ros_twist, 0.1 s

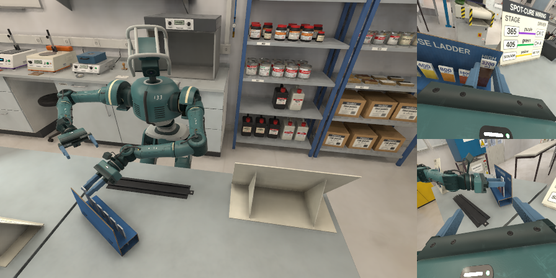R 442 -184 168, 52 82 -22, 84 -54 0, 110. L 611 -43 123, 86 -42 -29, -43 -90 -1, 29. Base. Camera 1051 521 751, -81 -16 -57, -21 98 2

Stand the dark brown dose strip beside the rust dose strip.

right_twist: {linear: {x: 0.000, y: 0.000, z: 0.000}, angular: {x: 0.00, y: 0.00, z: 0.00}}
right_gripper: {position: 0.110}
left_twist: {linear: {x: 0.004, y: 0.000, z: -0.113}, angular: {x: 0.00, y: 0.00, z: 0.00}}
left_gripper: {position: 0.021}
cmd_vel: {linear: {x: 0.000, y: 0.000}, angular: {z: 0.00}}
